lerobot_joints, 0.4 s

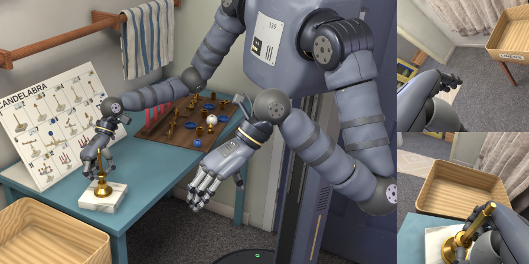R joints 16 22 -18 79 49 -54 -10, 548 -183 87, -11 29 -95, 94 34 0, 15, tips 16 24 107, 18 64 108, 6 44 68, -10 41 60, -21 40 55. L joints -5 35 5 144 29 -98 25, 387 279 312, 0 0 -100, -100 0 0, 96, tips 15 12 123, 21 -106 124, 4 -106 125, -13 -107 122, -28 -104 102. Torso joints 848. Base. Camera 735 935 882, -36 -79 -49, -91 40 3
{"right_j1.pos": 15.7, "right_j2.pos": 22.3, "right_j3.pos": -18.2, "right_j4.pos": 78.6, "right_j5.pos": 49.5, "right_j6.pos": -54.1, "right_j7.pos": -10.1, "right_grip.pos": 16, "right_thumb_x.pos": 15.7, "right_thumb_y.pos": 23.7, "right_thumb_z.pos": 106.7, "right_index_x.pos": 18.0, "right_index_y.pos": 63.9, "right_index_z.pos": 107.5, "right_middle_x.pos": 5.9, "right_middle_y.pos": 44.0, "right_middle_z.pos": 67.5, "right_ring_x.pos": -9.6, "right_ring_y.pos": 41.3, "right_ring_z.pos": 60.0, "right_little_x.pos": -21.1, "right_little_y.pos": 40.2, "right_little_z.pos": 54.5, "left_j1.pos": -4.5, "left_j2.pos": 34.7, "left_j3.pos": 5.3, "left_j4.pos": 143.8, "left_j5.pos": 29.4, "left_j6.pos": -97.6, "left_j7.pos": 24.7, "left_grip.pos": 100, "left_thumb_x.pos": 15.0, "left_thumb_y.pos": 12.0, "left_thumb_z.pos": 123.1, "left_index_x.pos": 21.1, "left_index_y.pos": -105.7, "left_index_z.pos": 124.2, "left_middle_x.pos": 4.0, "left_middle_y.pos": -106.2, "left_middle_z.pos": 125.3, "left_ring_x.pos": -12.6, "left_ring_y.pos": -106.9, "left_ring_z.pos": 121.5, "left_little_x.pos": -28.2, "left_little_y.pos": -104.4, "left_little_z.pos": 102.2, "t1.pos": 847.9, "forward.pos": 0.0, "left.pos": 0.0, "turn_left.pos": 0.0}

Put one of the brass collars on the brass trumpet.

{"right_j1.pos": 15.8, "right_j2.pos": 21.3, "right_j3.pos": -18.6, "right_j4.pos": 74.5, "right_j5.pos": 50.4, "right_j6.pos": -51.1, "right_j7.pos": -13.1, "right_grip.pos": 14, "right_thumb_x.pos": 16.7, "right_thumb_y.pos": 24.7, "right_thumb_z.pos": 105.7, "right_index_x.pos": 18.0, "right_index_y.pos": 61.9, "right_index_z.pos": 107.5, "right_middle_x.pos": 6.0, "right_middle_y.pos": 44.0, "right_middle_z.pos": 67.6, "right_ring_x.pos": -9.6, "right_ring_y.pos": 41.3, "right_ring_z.pos": 60.0, "right_little_x.pos": -20.7, "right_little_y.pos": 40.2, "right_little_z.pos": 54.7, "left_j1.pos": -4.5, "left_j2.pos": 34.7, "left_j3.pos": 5.3, "left_j4.pos": 143.8, "left_j5.pos": 29.4, "left_j6.pos": -97.6, "left_j7.pos": 24.7, "left_grip.pos": 100, "left_thumb_x.pos": 15.0, "left_thumb_y.pos": 12.0, "left_thumb_z.pos": 123.1, "left_index_x.pos": 21.1, "left_index_y.pos": -105.7, "left_index_z.pos": 124.2, "left_middle_x.pos": 4.0, "left_middle_y.pos": -106.2, "left_middle_z.pos": 125.3, "left_ring_x.pos": -12.6, "left_ring_y.pos": -106.9, "left_ring_z.pos": 121.5, "left_little_x.pos": -28.2, "left_little_y.pos": -104.4, "left_little_z.pos": 102.2, "t1.pos": 847.9, "forward.pos": 0.0, "left.pos": 0.0, "turn_left.pos": 0.0}
